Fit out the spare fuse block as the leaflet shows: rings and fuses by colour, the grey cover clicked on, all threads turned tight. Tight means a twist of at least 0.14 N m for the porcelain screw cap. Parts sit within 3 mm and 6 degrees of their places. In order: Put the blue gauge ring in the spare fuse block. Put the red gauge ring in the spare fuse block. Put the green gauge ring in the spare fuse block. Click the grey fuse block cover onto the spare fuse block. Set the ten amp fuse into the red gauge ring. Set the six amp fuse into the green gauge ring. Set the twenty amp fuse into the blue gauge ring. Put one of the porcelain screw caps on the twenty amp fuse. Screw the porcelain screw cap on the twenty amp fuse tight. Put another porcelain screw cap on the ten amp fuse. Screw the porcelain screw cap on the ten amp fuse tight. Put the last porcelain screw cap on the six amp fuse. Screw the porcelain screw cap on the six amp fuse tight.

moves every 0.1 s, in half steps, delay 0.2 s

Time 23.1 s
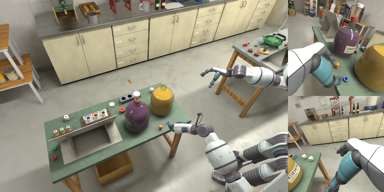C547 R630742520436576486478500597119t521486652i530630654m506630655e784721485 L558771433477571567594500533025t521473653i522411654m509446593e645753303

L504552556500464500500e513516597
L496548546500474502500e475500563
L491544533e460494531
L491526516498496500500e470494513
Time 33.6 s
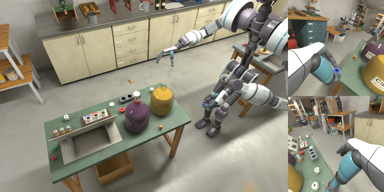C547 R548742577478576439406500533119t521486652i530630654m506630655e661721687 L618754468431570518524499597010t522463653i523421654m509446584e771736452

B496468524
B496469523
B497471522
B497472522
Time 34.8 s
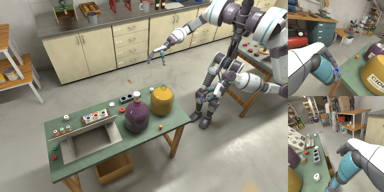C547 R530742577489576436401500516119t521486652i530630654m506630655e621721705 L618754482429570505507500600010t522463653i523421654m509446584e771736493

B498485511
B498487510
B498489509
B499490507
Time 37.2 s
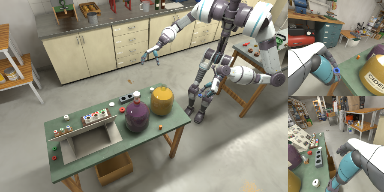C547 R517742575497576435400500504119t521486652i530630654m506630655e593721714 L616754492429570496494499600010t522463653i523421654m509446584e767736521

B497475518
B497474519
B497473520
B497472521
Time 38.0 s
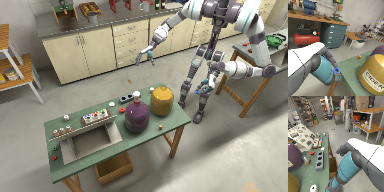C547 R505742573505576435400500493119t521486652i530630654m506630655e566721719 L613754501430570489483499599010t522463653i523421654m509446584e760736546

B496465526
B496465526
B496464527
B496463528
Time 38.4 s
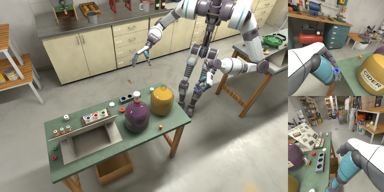C547 R497742570509576436401500486119t521486652i530630654m506630655e548721720 L610754507431570483476499597010t522463653i523421654m509446584e754736562

B496461528
B495460529
Lt501495499i500504500 B495460529
B496460530
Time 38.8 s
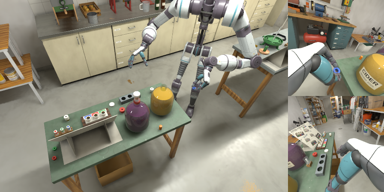C547 R489742567515576437403500477119t521486652i530630654m506630655e523721720 L606754514432570477468499595010t522463653i523421654m509446584e743736583

B496459530
B496458531
B495458531
B495457532
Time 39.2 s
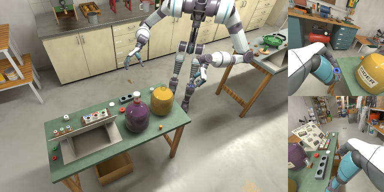C547 R481742563520576438405500469119t521486652i530630654m506630655e507721719 L603754519434570472460499592010t522463653i523420655m509446584e736736596

B495457532
B495457532
B495457532
B496456532
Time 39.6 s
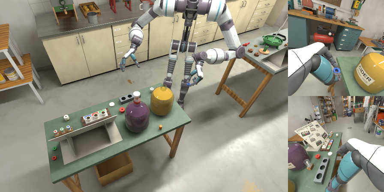C547 R473742558525576440408500461119t521486652i530630654m506630655e484721716 L598754525437570466452499588010t522463653i523420655m509446584e723736614

B496456532
B495456532
B495456533
B495456533
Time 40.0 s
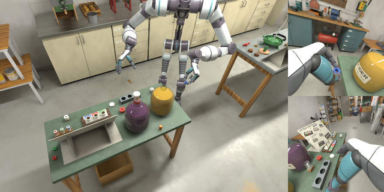C547 R465742552531576443412500453119t521486652i530630654m506630655e462721710 L592754531441570461444499583010t522463653i523420655m509446584e709736631

B496456532
B495457532
B495457532
B495457532
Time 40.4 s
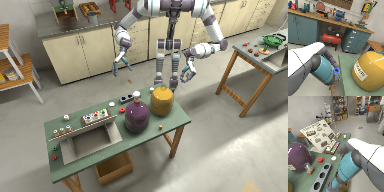C547 R457742544537576446417500444119t521486652i530630654m506630655e434721700 L586754537445570455436499577010t522463653i523420655m509446584e689736650

B496457531
B496458531
B496459530
B495460530
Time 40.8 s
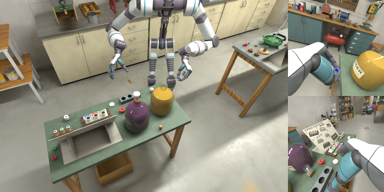C547 R450742537541576450423500436119t521486652i530630654m506630655e414721690 L579754541449570450429499571010t522463653i523420655m509446584e672736663

B495460529
B496461529
B496462528
B496462528
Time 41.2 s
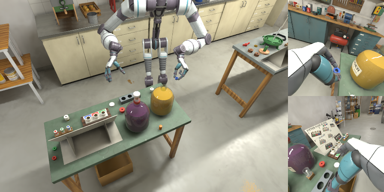C547 R445742530545576453428500430119t521486652i530630654m506630655e396721680 L573754545454570446424499565010t522463653i523420655m509446584e655736674

B496463527
B496464527
B496466526
B496467525
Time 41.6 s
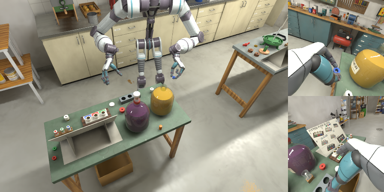C547 R441742523549576456433500425119t521486652i530630654m506630655e383721671 L568754547458570443419499559010t522463653i523420655m509446584e643736681

B496468523
B496468523
B496470522
B497471522
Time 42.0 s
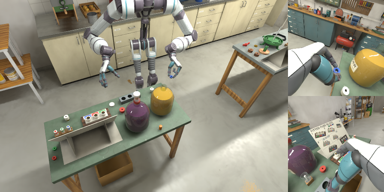C547 R437742516552576460439500420119t521486652i530630654m506630655e366721657 L561754550462570440415499553010t522463653i523420655m509446584e624736690

B497473520
B497474519
B497475518
B497476517
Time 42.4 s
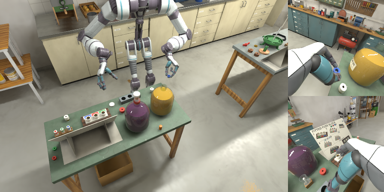C547 R434742511554576463444500417119t521486652i530630654m506630655e358721649 L557754551465570438412499548010t522463653i523420655m509446584e614736694

Lt500496500 B497478516
B497480515
B498481514
B498483513
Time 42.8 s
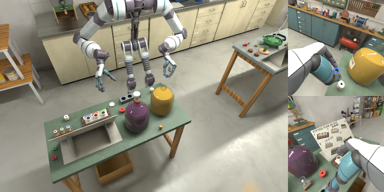C547 R432742506556576466448500414119t521486652i530630654m506630655e347721638 L552754552469570436410500543010t522463654i523420655m509446584e600736698

B498485512
B498486511
B499487509
B499489508
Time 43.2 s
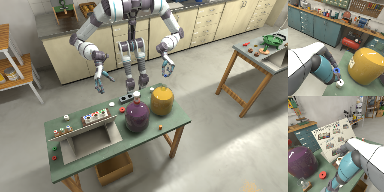C547 R431742502557576468451500413119t521486652i530630654m506630655e343721633 L550754553471570435409499540010t522463654i523420655m509446584e594736700

B499491506
B499493505
B499494504
B499496503
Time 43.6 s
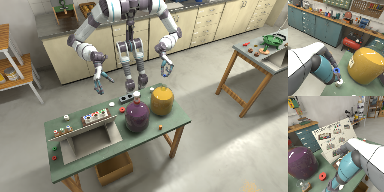C547 R430742500557576469453500412119t521486652i530630654m506630655e338721628 L548754553472570434408499538010t522463654i523420655m509446584e587736701

B500498502
hold
B500498500
B500496500
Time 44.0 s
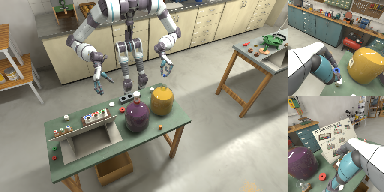C547 R430742499558576470453500411119t521486652i530630654m506630655e337721627 L547754553473570434407500538010t522463654i523420655m509446584e586736702

B500493500
B501491500
B501488500
B501486500
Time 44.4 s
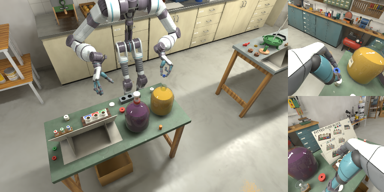C547 R428742498558576469453500412119t521486652i530630654m506630655e335721626 L546754552473570434407499538010t522463654i523420655m509446584e584736701

B501484500
B501481500
B502479500
B502477500
